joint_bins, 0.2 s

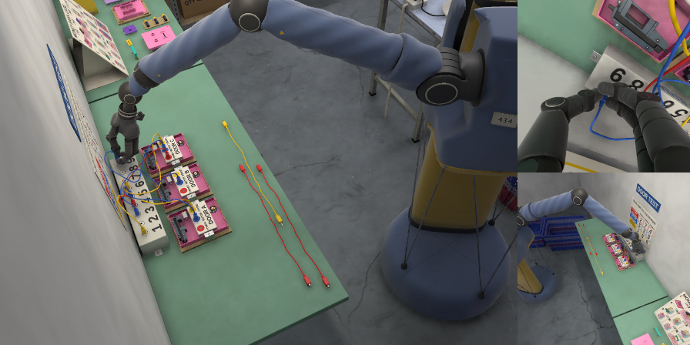R joints -4 118 -89 67 19 28 43, 170 -1266 96, 24 -34 -91, 51 84 -18, 0, tips 0 -12 174, 15 -1 169, -15 13 177. Torso joints 608. Base. Camera 1211 -521 1375, -61 -15 -78, -14 99 -8

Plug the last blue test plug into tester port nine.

128 128 128 128 128 128 128 0 128 128 128 128 128 128 128 128 128 128 128 128 128
